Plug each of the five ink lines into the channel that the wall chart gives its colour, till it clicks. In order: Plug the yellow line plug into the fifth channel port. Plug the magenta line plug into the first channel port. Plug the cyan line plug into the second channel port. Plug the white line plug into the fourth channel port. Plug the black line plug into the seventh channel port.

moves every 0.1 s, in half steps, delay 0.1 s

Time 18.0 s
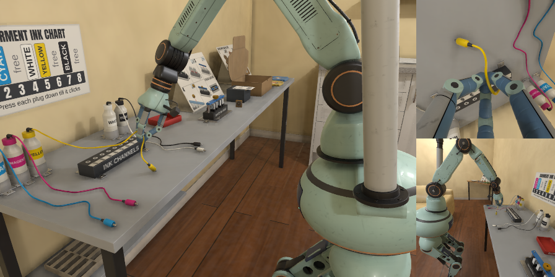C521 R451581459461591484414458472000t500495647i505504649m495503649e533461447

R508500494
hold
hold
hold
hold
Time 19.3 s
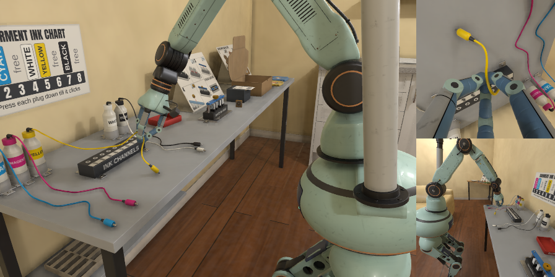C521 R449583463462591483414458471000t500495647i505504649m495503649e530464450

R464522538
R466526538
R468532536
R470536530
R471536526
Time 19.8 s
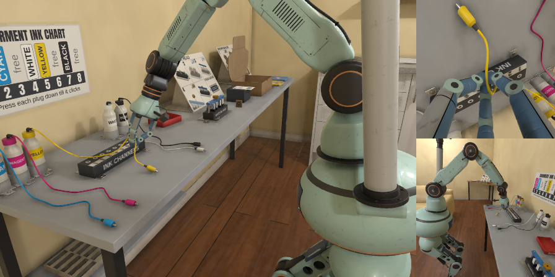C521 R440591473462591483414458471000t500495647i505504649m495503649e521474456

R477532519
R483528513m535480468
R488520509t500517488i476485478m525486478
R494512504t500497496i497497492m503498492
R498506502t500484499i514507497m487508497
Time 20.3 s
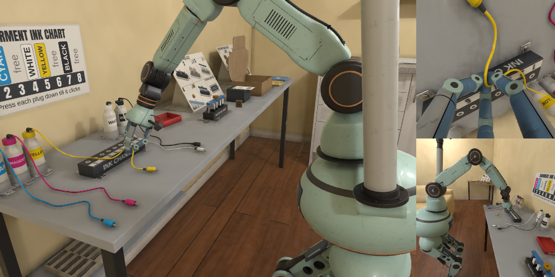C521 R435598476462591483414458471000t500493646i505503648m494503648e516480459

R500500500t500483500i515508499m485509499
R502492498
R504484494
R509472487
R513468485i501501500
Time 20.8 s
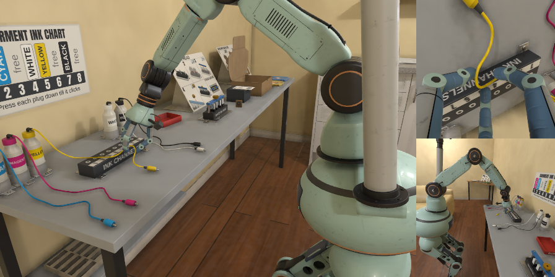C521 R436595475461591483414458471030t500476646i520511646m480511647e518478458

R510478491
hold
hold
hold
R502500496500502494500t500504500i497498500m504498500
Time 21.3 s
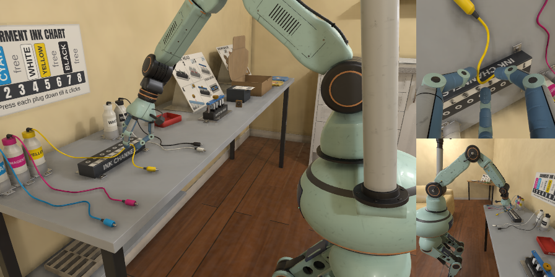C521 R437592474461591483414458471031t500476646i520512646m479512647e520475457

R505500490501504488500t500506498i492496497m508496497
R509500483505506480500t500503500i497498500m503499500
R511500479506508474500t500507497i491495496m509495496
R515500479508510469500t500512495i487492493m515491492
R515502479508510467500t500512495i486492492m515491492
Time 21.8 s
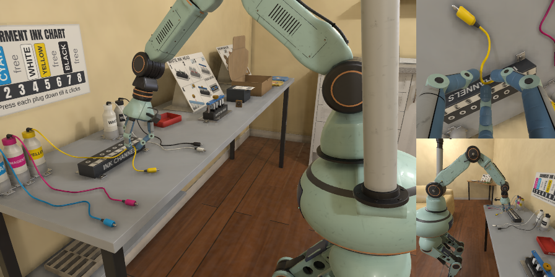C521 R441592469480597489406478476009t500486643i510506643m490506643e517476453

R515502479508510467500t500494503i507504504m493504504
R515504479508512467500t500490505i511508506m488507506
R515504477508512465500t500490504i513508506m487508506
R513504477508510467500t500497501i505503502m495503502
R513506479508510467500i501500500
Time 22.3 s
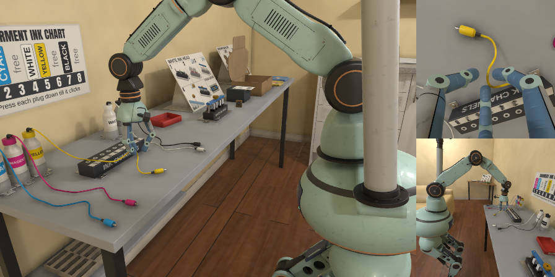C521 R446593464510599498402509485027t500479647i519511647m481511647e510482448

R515510481508510467500i498499499m502499499
R511512483506510472500
R507512486507508476500
R506510492505504482500
R502508496501502490500
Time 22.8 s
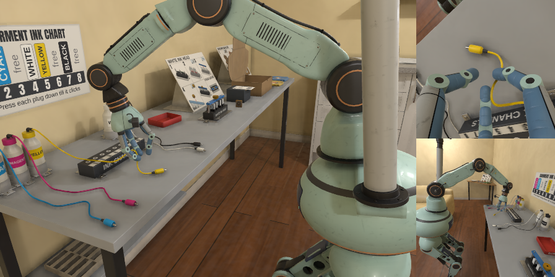C521 R449595460534594502406534494024t500480647i517510646m483510647e503493445

R500504500500502496500
hold
hold
hold
R504504498500496500500
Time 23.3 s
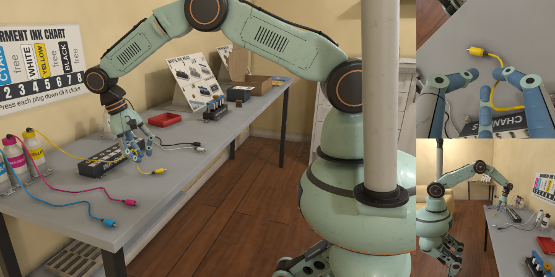C521 R449596460536593502407536495024t500480647i517510646m483510647e502495445

R510508495500488500500
R518514493500480500500
R525520491502472500500
R529522486502468500500
R529520486500468500500
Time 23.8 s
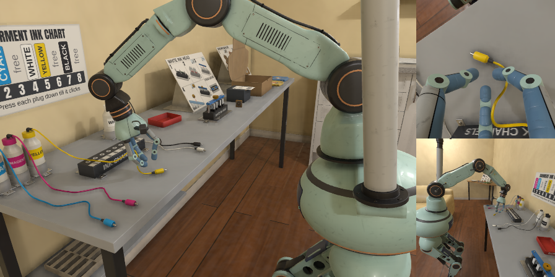C521 R455600458535593510410536476024t500480646i517510646m483510646e503491442

R525518491500474500500
R520514493500480500500
R514510493500486500500
R508504496500490500500
hold
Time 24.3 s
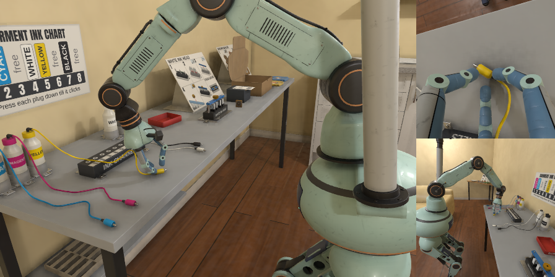C521 R459604456532593515416536460024t500480646i517510646m483510646e505487440

R500500500
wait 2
R502504500500496500500
R502506498500492500500
R502506498
R502506498500498500500
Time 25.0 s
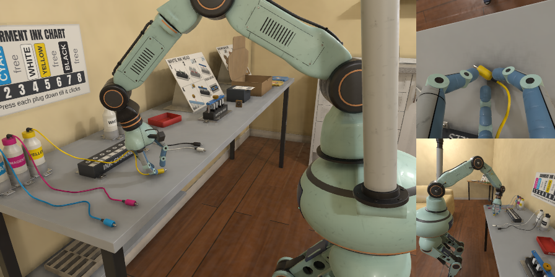C521 R460605456532593517417536456024t500480646i517510646m483510646e505487439

R502510500500498500500
R500512500
R502508502
R506506504
R508506506
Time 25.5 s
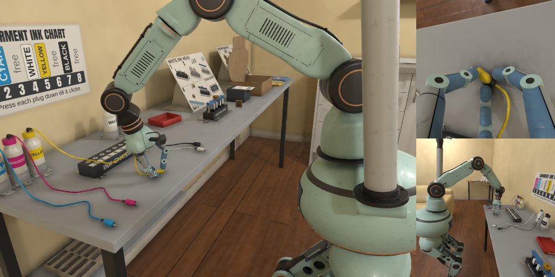C521 R460606456531593517418536456024t500480646i517510646m483510646e505488440

R508504506t500504500i496498500m504498500
R508504504t500499500
Rm504498500
Ri496498500m504498500
Ri496498500m504498500
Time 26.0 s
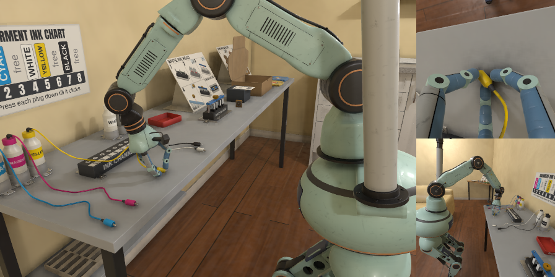C521 R462607457532593517418536456019t500479646i514508646m486508646e505487440

Ri499499500m500501500
Rt500509497i489494494m512494494
R500498502t500519492i478488485m523487485
R500492500t500525486i471484476m530483476
R500484500i471484477
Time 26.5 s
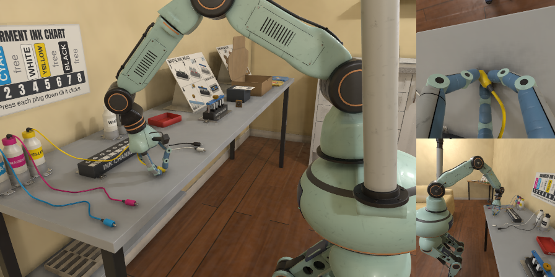C521 R462606457531593517418536456010t500484645i511505645m490505646e505487440

R500478500t500521488
R500474500
R502476500
R500484500
hold
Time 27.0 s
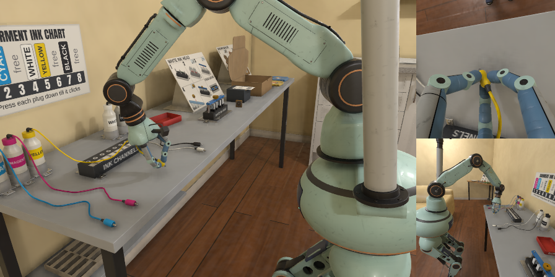C521 R462600457531593517418536456009t500485644i510505645m490505645e508483440

hold
hold
hold
hold
hold
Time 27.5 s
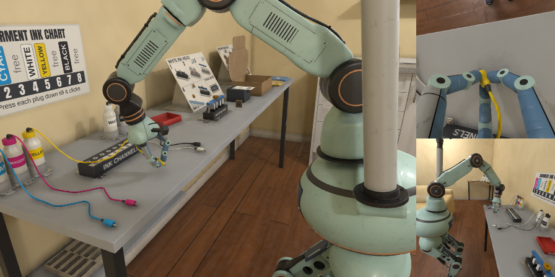C521 R462600457531593517418536456009t500485644i510505645m490505645e508483440

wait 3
R496486502500500502500
R492468506498502506500
R481444515493504514500
R469424524491504521500
R458416531491504523500
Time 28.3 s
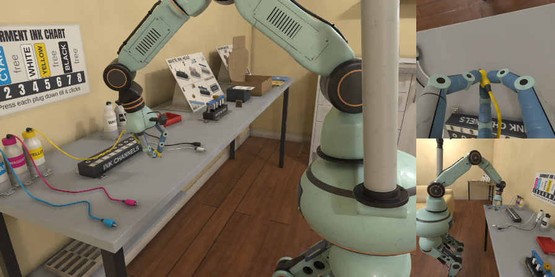C521 R457589460522597513414526456009t500485644i510505645m490505645e514476442

R450418537489504525500
R442426541489504525500
R437430546489504525500
R433440548489506525500
R427448552491506525500
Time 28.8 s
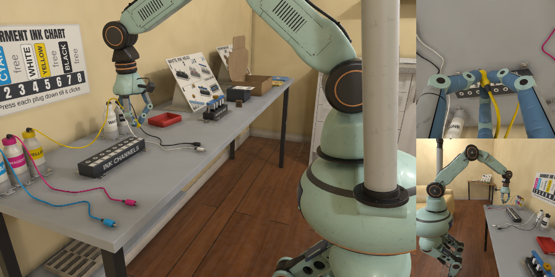C521 R440569471500600502409501459009t500485644i510505645m490505645e518473447

R423464555491504525500
R421480557490504527500
R427514554490504527500
R439548548490504527500
R462578532492506527500
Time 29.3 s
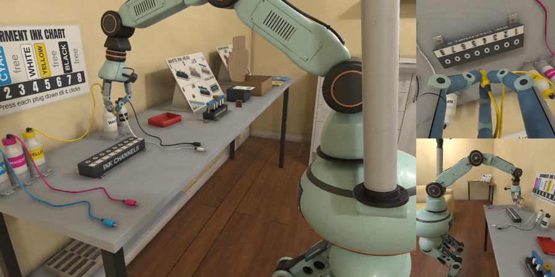C521 R420568485477597493410476464009t500485644i510505645m490505645e512484457

R489590515491506525500
R504584504493504518500
R510570497497502512500
R508548496
R506528498
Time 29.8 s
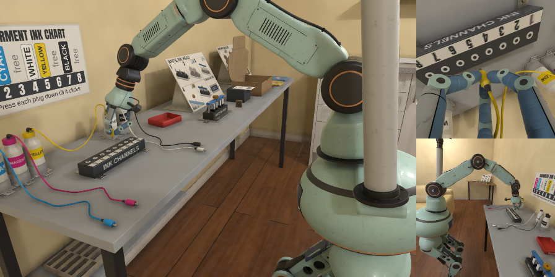C521 R419588487463592489413462468009t500485644i510505645m490505645e511488461

R504512498
R502504498
R500500500498500502500
hold
R500500500500500500500
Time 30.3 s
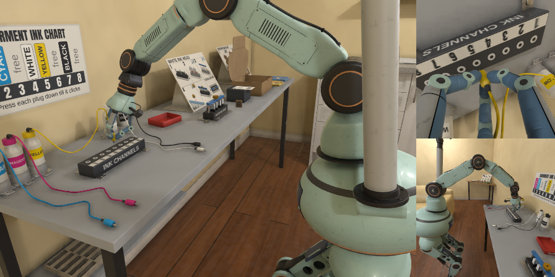C521 R419589487462592489413461469009t500485644i510505645m490505645e511488461

hold
hold
R502506500
R504510500
R504514498
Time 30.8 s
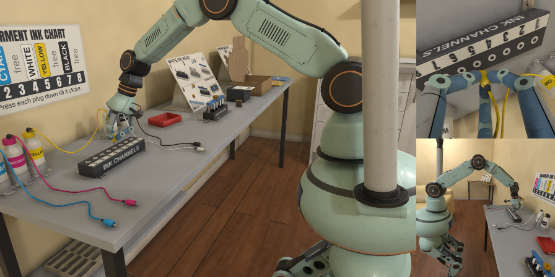C521 R420591487463592489413461469009t500485644i510505645m490505645e511488461

R504516498502500500500
R500514500
R496508502
R496506502
R498508500
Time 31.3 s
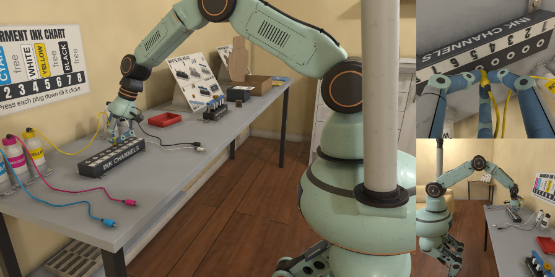C521 R420594487463592490413461468009t500485644i510505645m490505645e510490461

R498506500
R498504500
hold
hold
R500506500
R500508500
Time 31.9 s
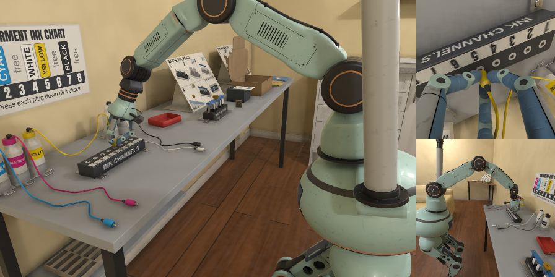C521 R420595487463592490413461468009t500485644i510505645m490505645e510490461

R498510500
R498510500
hold
hold
R498512498
R498518498
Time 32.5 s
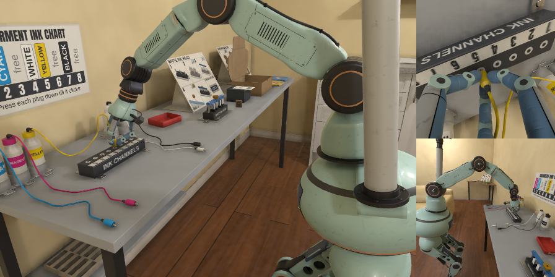C521 R420595487463592490413461468009t500485644i510505645m490505645e510491461

R498520498
R498522498
R498524498
hold
R498512500
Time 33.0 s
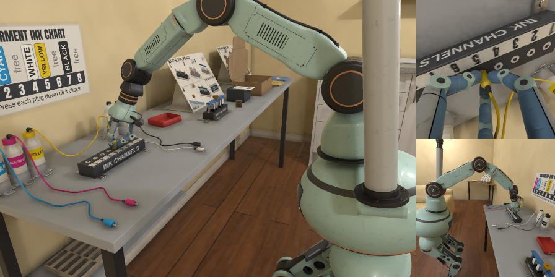C521 R420597487462592490414461468009t500486644i510506645m490505645e509491462

R498508500
R500502500
R500498500
hold
hold
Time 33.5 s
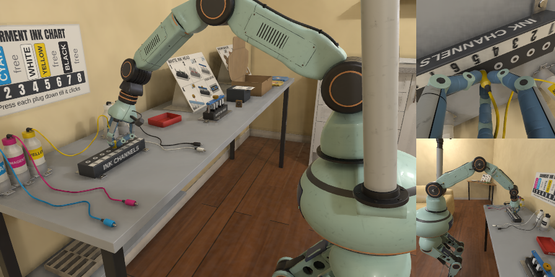C521 R419596487463592490413462468009t500485644i510505645m490505645e509491461

R500498500
R500496500
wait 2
Rt500518490i475486481m526486480
Rt500510496i486493492m514493491
R500488500t500501501i500501500m500501500
R502472500t500497502i506504501m494504501
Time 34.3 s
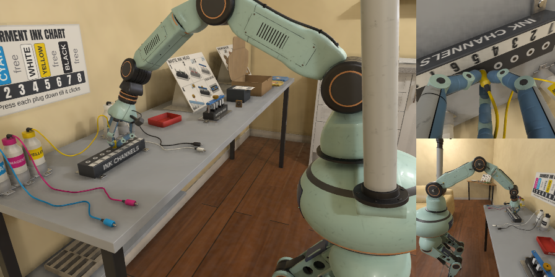C521 R420596487463592490413462468011t500483645i511505645m489505646e510491461

R508446500t500496501i508506501m493506501
R520424495500502498500t500497501m493505501
R527424478500508492500i503502501m497503501
R529440452499514484500m499500500
R530466430497518478500t500501499
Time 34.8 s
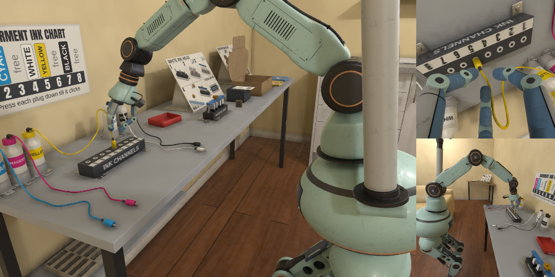C521 R425578482467594492410466474025t500479647i518510647m482510647e516478456

R529488418496522474500
R525504416498522472500
R523512417498522472500
R521518417498522474500
R521520415498522474500
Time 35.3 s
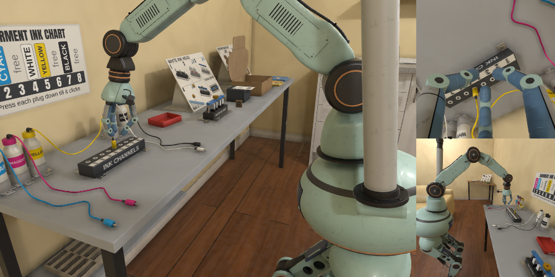C521 R432579459489599495401489494024t500481646i517510647m482510646e515476445

R519520415496520474500
R519524417496522474500
R519526417498522474500
R519526419498522474500
R519528419497522476500
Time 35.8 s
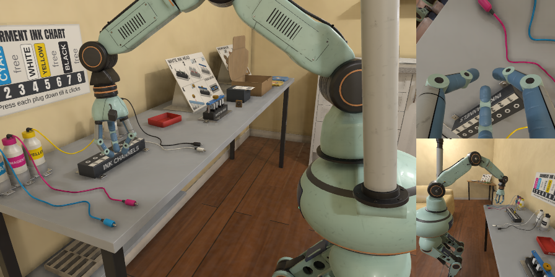C521 R439585436513599494402513515024t500481646i517510647m482510646e508482436

R521532421497520476500
R520534425497520476500
R516532439497518478500
R513530455497514484500
R507524476499510490500
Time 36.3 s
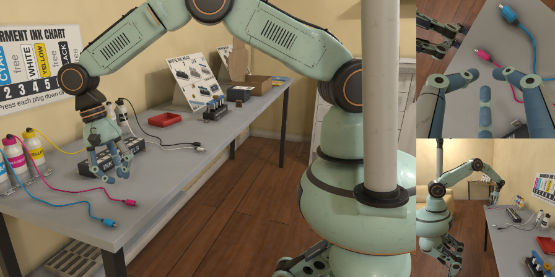C521 R444594417531594488411533531024t500481646i517510647m482510646e501492429

R501516490500506494500
hold
hold
hold
hold
R504510500500498500500
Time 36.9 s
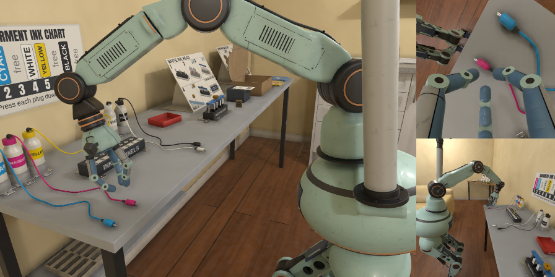C521 R444596416533594487413535534024t500481646i517510647m482510646e500494428

R510522497
R514532497500496500500
R516538497500494500500
R510532497
R506524498
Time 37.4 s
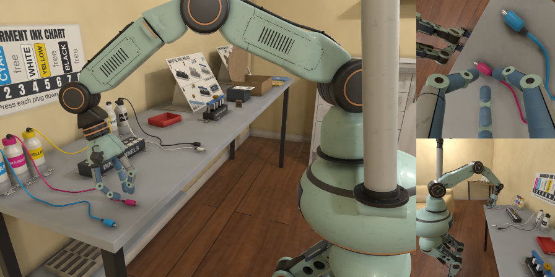C521 R447603415533593488412536531024t500481646i517510647m482510646e499496428

R502516498
R502512498
R504508498
R506504498t500500501
R508504498t500499501
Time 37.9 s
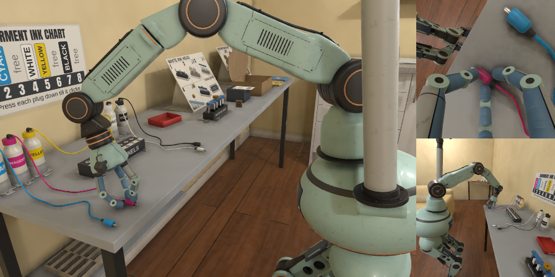C521 R448606415533594488412535531024t500481646i517510647m482510646e499497428

R510504497t500503501i496497500m504498500
Rt500499500
R504504500i495497500m504498500
R502504500i495498500m504498500
Ri495498500m504498500
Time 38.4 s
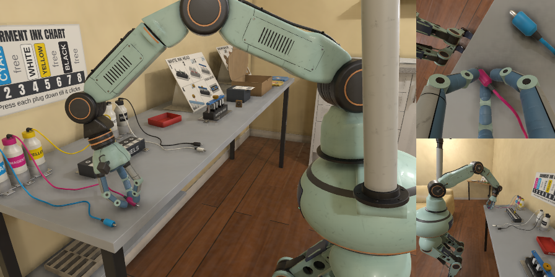C521 R450607415534593488412536531018t500480646i514507647m486508647e499496427

Ri499500500m504498500
R500500500t500505498i493496496m507497496
R500496500t500515493i481490487m518490488
R500492500t500523488i471484478m527485479
R500486500t500522488i470484476m528485478
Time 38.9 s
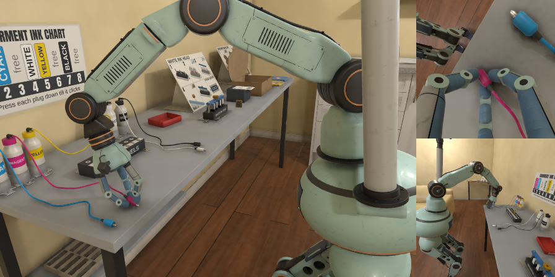C521 R450606415533593488412535531011t500484645i511505646m489505645e499495427

R500480500m528486478
R500474500
R500474500
R500482500500500498500m528487478
hold
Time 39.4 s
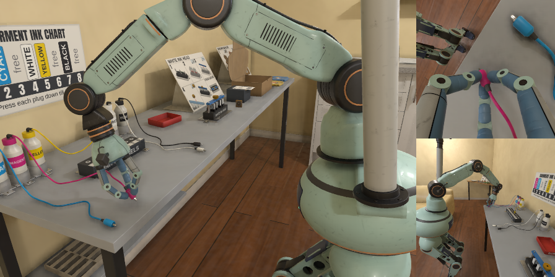C521 R450600415533593488412535531009t500485644i510505645m489504645e501492428

hold
hold
Rm529488478
R498496502500498502500
R494486506500496506500
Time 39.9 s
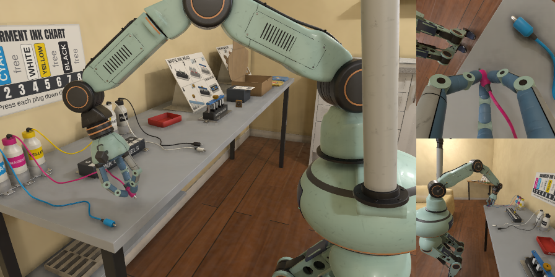C521 R450600415534593488411536530009t500485644i510505646m489505645e501492428

R487474515501490512500
R476460527501484520500
R466454540501480524500
R461456546502480526500
R455462549502478528500
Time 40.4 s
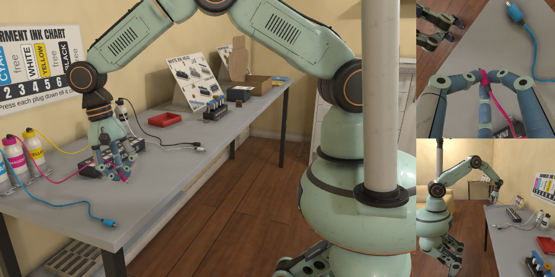C521 R442590423517598493403518517009t500485644i510505646m490505645e507484430

R453468551502478528500
R453474551502478528500t500518490i471484476m529489478
R451478553502478528500
R451482555502480528500
R449486555502478528500
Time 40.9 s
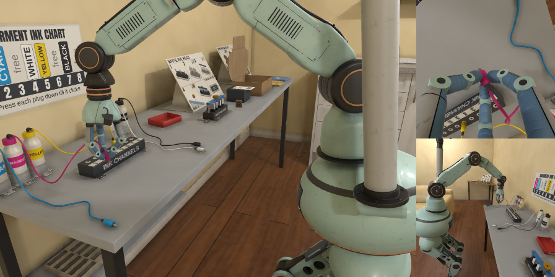C521 R428583438492600495400492496009t500485644i510505646m490505645e510480436

R451492555502478528500
R449498557502478528500
R449506557502478528500
R453514553502480528500
R459524546501484524500i470485476m529489478
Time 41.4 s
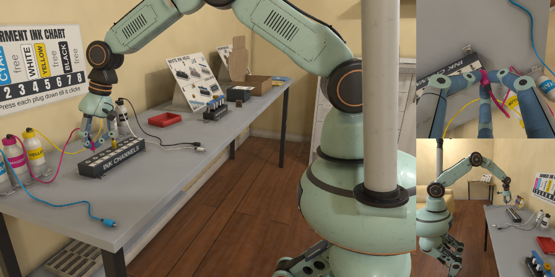C521 R413583453469595491409467475009t500485644i510505646m490505645e509483444

R464532540501486518500
R474534528501492512500
R487526515
R496516504
hold
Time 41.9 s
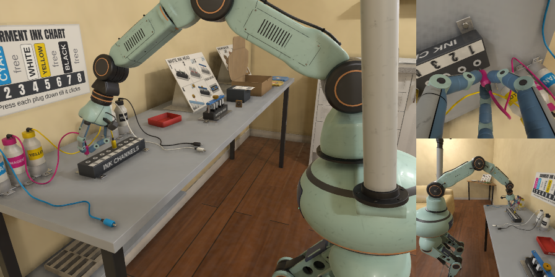C521 R407590460461591490414459469009t500485644i510505646m490506645e506489448

hold
R500500500
R500500500500498500500
hold
hold
R502504498498500500500
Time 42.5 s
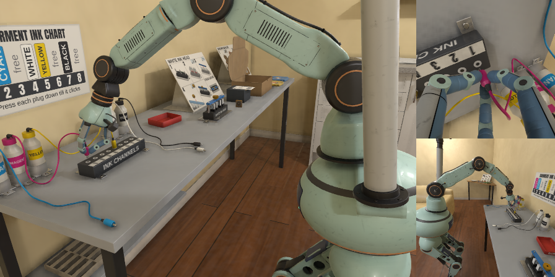C521 R407590460461591489414459469009t500485644i510505646m490506645e506489448

R502508498498500502500t500517491i469485475m530489478
R504512500498500502500
R502510500
R498508500
R496506500500500502500
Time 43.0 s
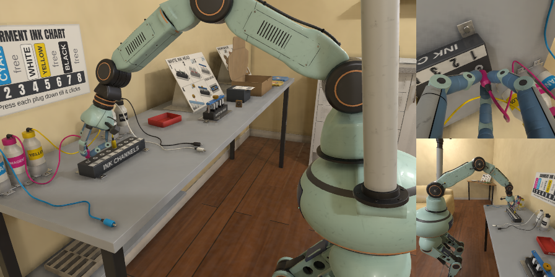C521 R408593459460591488415458469009t500485644i510506645m490506645e505490449

R496506502
R498506502
R498506500
R498506500
R498506500
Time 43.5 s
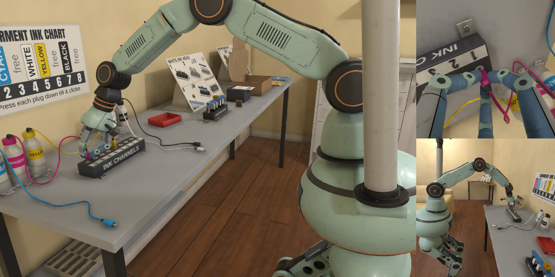C521 R407594460459590488415457469009t500485644i510506645m490506645e505491449

hold
hold
R498508500
R498512500
R498516498t500516491i470486476
R498520498
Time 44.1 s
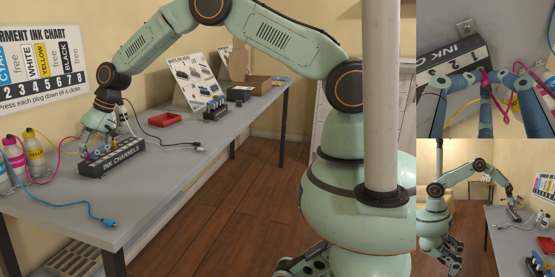C521 R407595460459590488415457469009t500486644i510506645m490506645e505492449

R498520498
R498522498
R498524498
R498522500
R498512500t500517490i472482477m526483478
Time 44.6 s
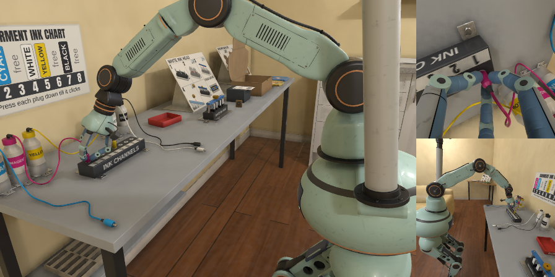C521 R407597460459590488415457469009t500487643i510507645m491508645e504493449

R498506498
R498500498
R498496500
hold
hold
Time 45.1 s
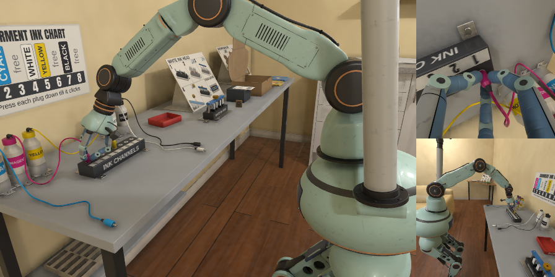C521 R407596459459591488415458469009t500485643i510506645m490506645e504492449

Rt500514492i478488484m521488485
Rt500505498i492496496m508496496
R500494500t500499500i501500500m500501500
R502480500i500501500m500501500
R506460500m500500499
R516432495500502498500t500501499i500500499m500500499
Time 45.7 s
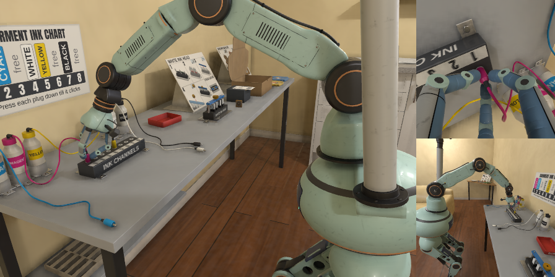C521 R407592460459590488415457469012t500484644i511507646m490507645e506489449

R525416487498506492500t500499500i504502500m496502500
R532428464497514484500t500499502i505503501m495503501
R537454444497522476500t500498502i505503501m495503501
R536482430496526472500t500498502
R532500426498526472500m498501501
